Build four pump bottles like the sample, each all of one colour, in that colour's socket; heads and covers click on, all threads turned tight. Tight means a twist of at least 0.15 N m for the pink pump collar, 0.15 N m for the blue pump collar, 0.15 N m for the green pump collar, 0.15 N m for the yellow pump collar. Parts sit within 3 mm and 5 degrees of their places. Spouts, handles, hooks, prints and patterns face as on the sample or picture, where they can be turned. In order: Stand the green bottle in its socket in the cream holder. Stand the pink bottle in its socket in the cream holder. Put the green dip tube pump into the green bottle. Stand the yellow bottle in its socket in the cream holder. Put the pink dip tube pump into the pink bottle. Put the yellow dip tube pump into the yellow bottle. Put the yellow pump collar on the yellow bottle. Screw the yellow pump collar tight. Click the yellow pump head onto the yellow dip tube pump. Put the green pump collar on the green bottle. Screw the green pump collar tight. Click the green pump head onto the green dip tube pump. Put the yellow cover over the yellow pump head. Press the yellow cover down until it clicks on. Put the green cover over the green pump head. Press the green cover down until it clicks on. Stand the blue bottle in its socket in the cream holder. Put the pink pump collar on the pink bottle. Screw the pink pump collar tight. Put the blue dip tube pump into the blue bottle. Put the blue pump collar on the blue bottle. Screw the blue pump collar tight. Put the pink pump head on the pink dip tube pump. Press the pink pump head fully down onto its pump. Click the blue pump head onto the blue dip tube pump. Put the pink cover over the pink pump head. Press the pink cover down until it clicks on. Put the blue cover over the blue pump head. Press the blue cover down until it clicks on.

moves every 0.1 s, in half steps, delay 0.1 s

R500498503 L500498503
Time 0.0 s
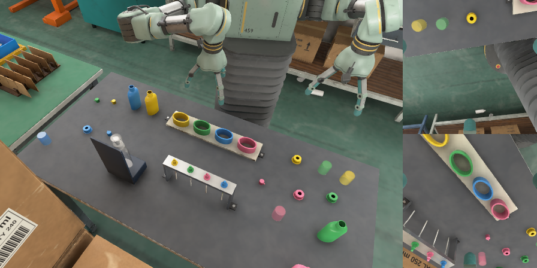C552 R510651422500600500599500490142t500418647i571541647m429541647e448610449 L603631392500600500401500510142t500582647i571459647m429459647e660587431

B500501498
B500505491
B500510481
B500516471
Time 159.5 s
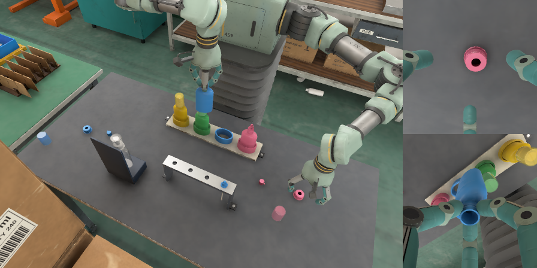C552 R508639410499600500510500599017t500483645i515509645m486508645e450586452 L592701349500600500400500496090t500553647i546473647m454474647e642620395

R589568513498536499500
R565600510498536499500
R546618509501534498500
R528616506501530498500
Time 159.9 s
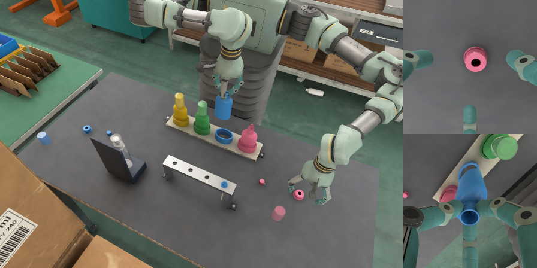C552 R523652411499600500532500595017t500483645i515509645m486508645e460593443 L592701349500600500400500496090t500553647i546473647m454474647e642620395

R515600506500524500500
R506572505498516499500
R502548504498510499500
R499524504
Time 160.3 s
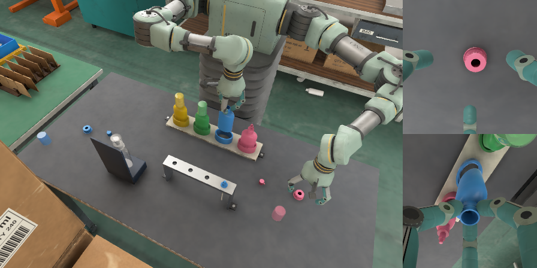C552 R526669412500600500544500590017t500483645i515509645m486508645e462607439 L592701349500600500400500496090t500553647i546473647m454474647e642620395

hold
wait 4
L498496503
R498496503 L495496504
hold
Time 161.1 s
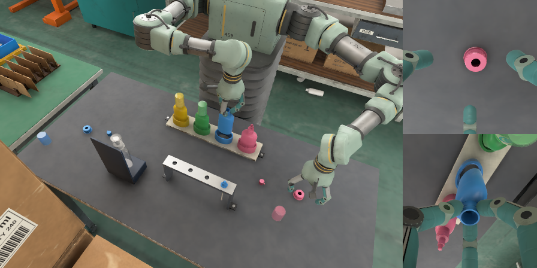C552 R526671412500600500546500589017t500483645i515509645m486508645e462610439 L592701349500600500400500496090t500553647i546473647m454474647e642620395

R498496503
hold
hold
R499510502500494500500
R500524500500488500500
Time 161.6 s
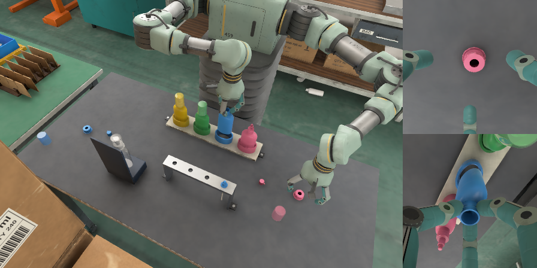C552 R526671412500600500546500589017t500483645i515509645m486508645e461609439 L592701349500600500400500496090t500553647i546473647m454474647e642620395

R499544502500488500500
R499556502e501548496
R498556503
R499546504
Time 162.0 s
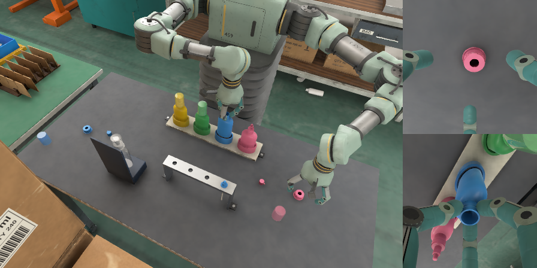C552 R526677411500600501540500591017t500483645i515509645m486508645e462614438 L592701349500600500400500496090t500553647i546473647m454474647e642620395

R499526504
R499512504
hold
hold
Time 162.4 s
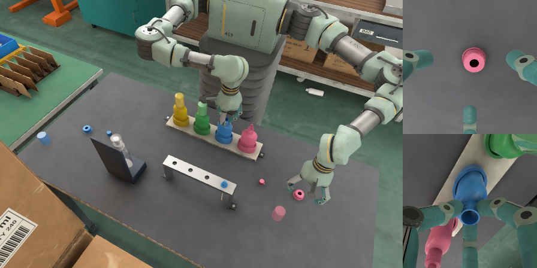C552 R526684411500600500540500592017t500483645i515509645m486508645e462619438 L592701349500600500400500496090t500553647i546473647m454474647e641619395

hold
Rt500504499i495496498m505497498 L496508505t500492500i493504500m507504500
Rt500501500i499500500m501500500 L494522505t500488500i490506500m510506500
Rt500499500i501501500m499501500 L491536506t500488500i490506500m510506500
Rt500497500i502501500m498501500 L492544504t500488500i490506500m511506500
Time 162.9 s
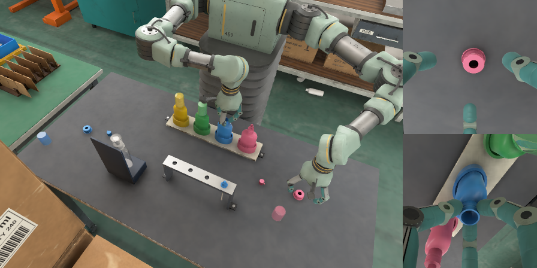C552 R526684411500600500540500592019t500482646i515509645m485508646e462619438 L591702349500600500400500496078t500546647i541476647m459477647e641620394

R499496502t500496500i503501500m497502500 L495540504t500488500i489506500m511506500
R500492503t500492500i508504500m492505500 L496530505t500488500i489506500m511506500
R500480503t500484501i515508501m485509501 L496516505t500487500i489507500m511506500
R499466504t500477501i521512501m479512501 L498506503t500497499i497502499m503501499
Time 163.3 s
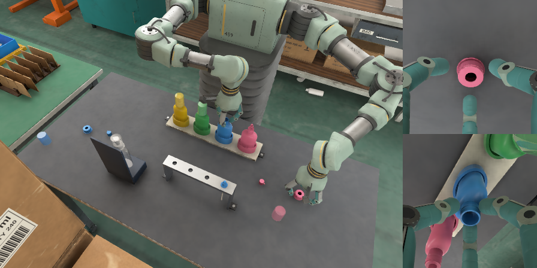C552 R526684411500600500540500591028t500477646i519511646m481511646e462619438 L590710350500600500400500496048t500531647i528483647m472484647e639624394

R495440504t500475501i522513501m477513501 L498502503t500495498i493504497m507504497
R488418503500498500500t500483500i516509500 Lt500496500i496502500m503502500
R468406499 Lt500497501
R444410496 L500494503t500498501i498501501m502501501
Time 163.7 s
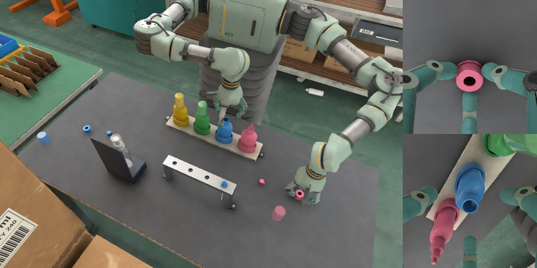C552 R525673411500600500540500592086t500448647i544525647m456526647e460610440 L590711350500600500400500496030t500522646i520488646m480488646e639625393

R410432491i502501500 L499484504500498500500t500496499i495503498m505503498
R382458489 L497468508500492500500t500499500i499501500m502501500
R359488487 L486448519500468500500t500496498i494503498m505503498
R347510486 L473430534500442500500t500491496i489506495m510506495
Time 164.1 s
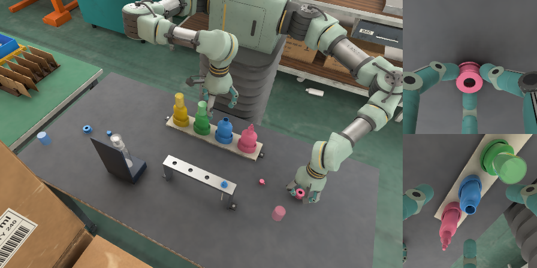C552 R512663410500600500540500592090t500447647i546526647m454527647e451603445 L590710350500600500400500495028t500521647i519489646m481489646e639624394

R345528486 L458422551500412500500t500490496i488507494m512507494
R348538488 L449418564500392500500t500492497i490507495m510506495
R348544491499498502500 L444424570500380500500
R348544496 L444430570500374500500
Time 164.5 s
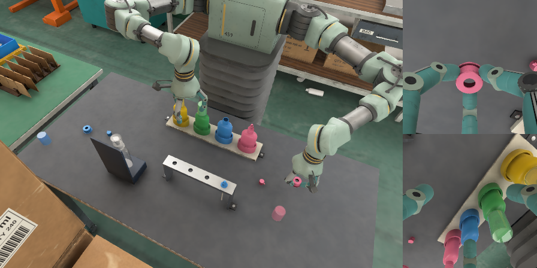C552 R486666407500600501539499592090t500447647i546526647m454527647e436605457 L584697357500600500412500452025t500520646i518489646m482490646e642620395

R347546500 L445436569500372500500
R348546506 L446438567501372498500
R349546514 L446440564503372500500i491505496m509505496
R348544518 L449442564502372501500t500493497e467492484
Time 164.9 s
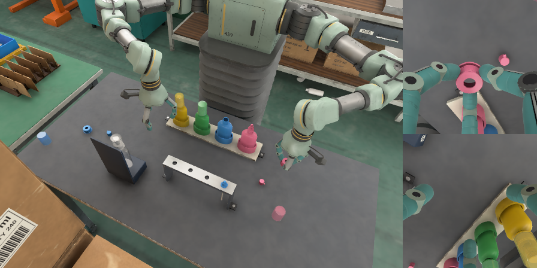C552 R460675406500600500539500592090t500447647i546526647m454527647e426609468 L575686369500600500469499405025t500520646i518490646m482490646e640618394

R351544525 L449442564500374500500e466488483
R350546529500498500500 L447440566500374500500
R354544535 L446438567502374501500i491506496
R353544539 L445436569502372501500
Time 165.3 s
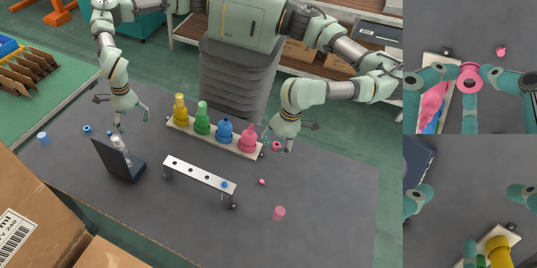C552 R430684410500600501538499592090t500447647i546526647m454527647e417615480 L564675381500600500551500414025t500520646i518489646m482490646e634616391

R355544543 L444438570502378501500
R355544543 L444440570501386498500
R361542545 L446450567503402500500
R369540541 L454462560502420501500
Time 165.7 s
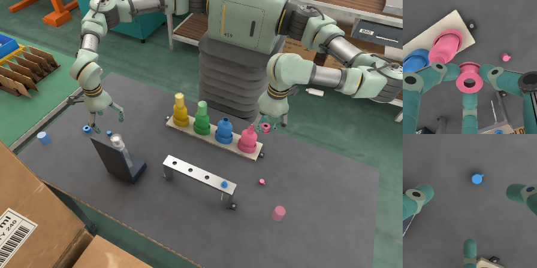C552 R408691416501600501538499593090t500447647i546526647m454527647e414618485 L556666391500600500592500461025t500520646i518490646m482490646e626615388

R390534536 L467484545502444501500
R412526530 L479500529500464500500
R440516521 L492506514
R463508513
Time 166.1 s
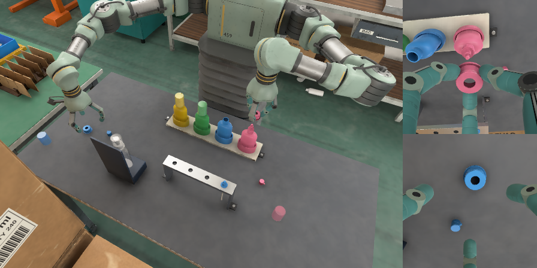C552 R387698423501600501538499593090t500447647i546526647m454527647e414623486 L549662400500600500600500499025t500520646i518490646m482490646e616616385

R483502507
hold
hold
hold
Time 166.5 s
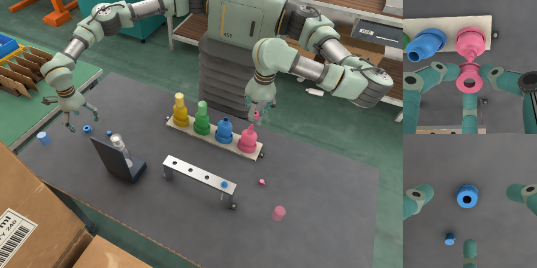C552 R381700424500600500538500593090t500447647i546526647m454527647e415625485 L548662401500600500600500502025t500520646i518490646m482490646e616617384

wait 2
R506496502 L504498501
R507496500
L504500501
R506496502
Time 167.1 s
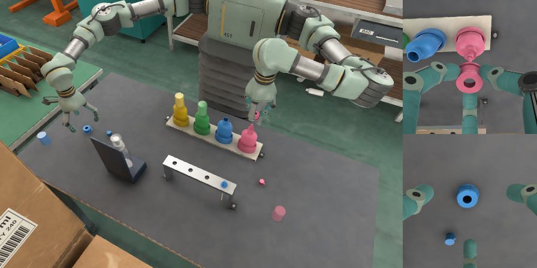C552 R382700424500600500538500593090t500447647i546526647m454527647e415625485 L549663400500600500600500502025t500520646i518490646m482490646e616617385

hold
hold
hold
L503506502
L503520502
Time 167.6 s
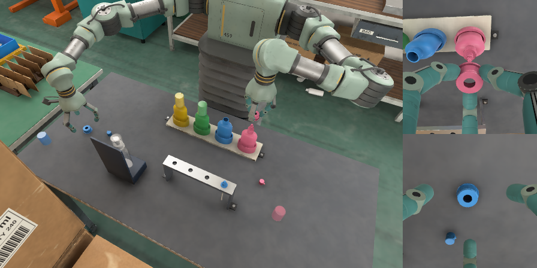C552 R382700424500600500538500593090t500447647i546526647m454527647e415625485 L549663400500600500600500502025t500520646i518490646m482490646e616617385

L503544500
L501564498
L501572498
L503568500
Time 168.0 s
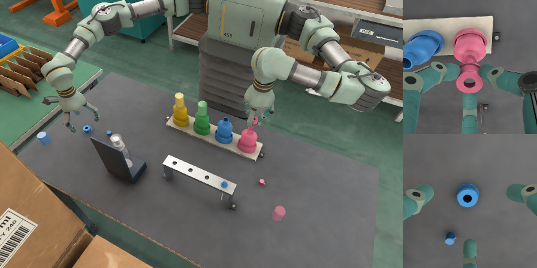C552 R382700424500600500538500593090t500447647i546526647m454527647e415625485 L549671400500600500600500502025t500520646i518490646m482490646e616621385

L502554501
L503538502500504500500
L502522501499528502500
L502510501500560500500
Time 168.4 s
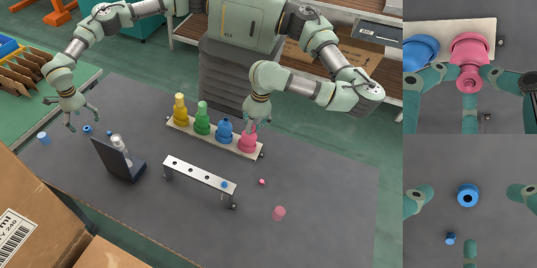C552 R382700424500600500538500593090t500447647i546526647m454527647e415625485 L549680400500600500600500500025t500520646i518490646m482490646e617628385

L502502501500598500500
L503502500500626500500t500491497i489507495m510505496
L501502498500644500500t500491496i488508494m511506495
L503504500500650500500e500460497
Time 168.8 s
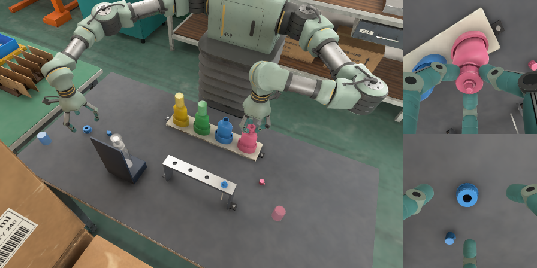C552 R382700424500600500538500593090t500447647i546526647m454527647e415625485 L549681400500600500584500446025t500520646i518489646m482490646e617625385

L502504501500652500500
L502502501500652500500t500491496m512506495
L500502500500652500500t500490496i487509493m513507494
L500502500500652500500t500489496m514507494
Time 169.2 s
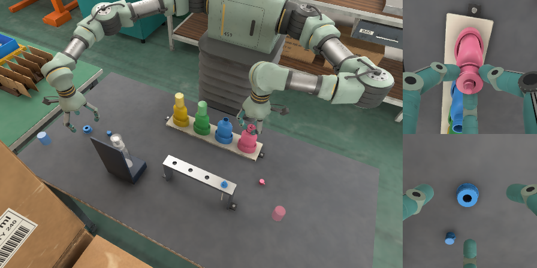C552 R382700424500600500538500593090t500447647i546526647m454527647e415624485 L548681400500600500510500400025t500520646i518489646m482490646e617618385

L500502500500652500500i486509493
L502502501500650500500
L502502501500650500500
L502502501500650500500t500491496i488508494m512506495
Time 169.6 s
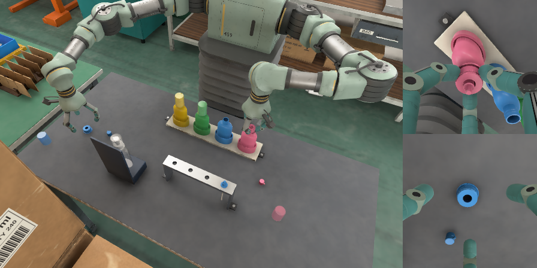C552 R382700424500600500538500593090t500447647i546526647m454527647e415625485 L548681400500600500429500430025t500519646i517489646m482490646e616612385

L502502501500652500500t500492497i490508495m511505496e489468502
L500502503500652500500m510505496
L500502503500652500500t500493497i491507496
L503502502500652500500m510504496
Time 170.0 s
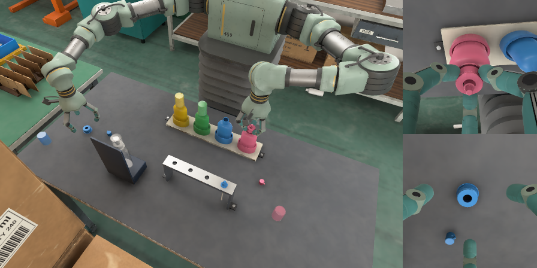C552 R382700424500600500538500593090t500447647i546526647m454527647e415625485 L548681400500600500401500512025t500520646i517489646m482490646e615606385

L503502502500652500500i492507496m509504496
L503504502500652500500t500494497
L503502502500652500500
L503502502500652500500t500492497i490508495m511505496e489472505
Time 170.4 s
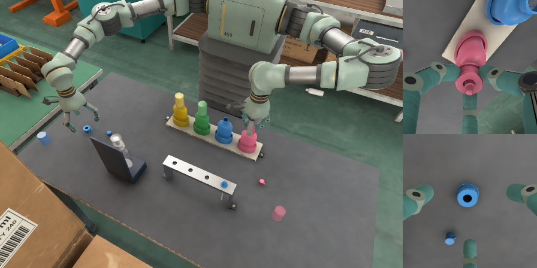C552 R382700424500600500538500593090t500447647i546526647m454527647e415625485 L548681400500600500448500585025t500520646i518489646m482489645e614602386

L503502502500652500500t500489496i487509493m514507494
L503502502500650500500t500488495i486510492m515507493
L503502502500650500500
L504502501500648500500i486509493
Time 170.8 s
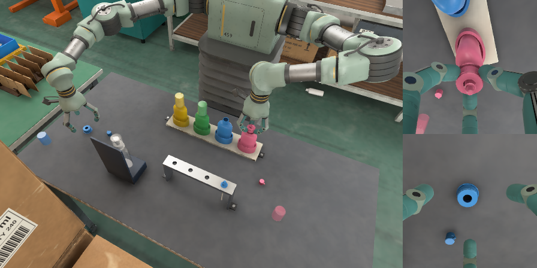C552 R382700424500600500538500593090t500447647i546526647m454527647e415625485 L548681400500600500533500594024t500520646i517490645m482490645e613597387

L504502501500632500500
L503502500500606500500
L502502501500568500500
hold
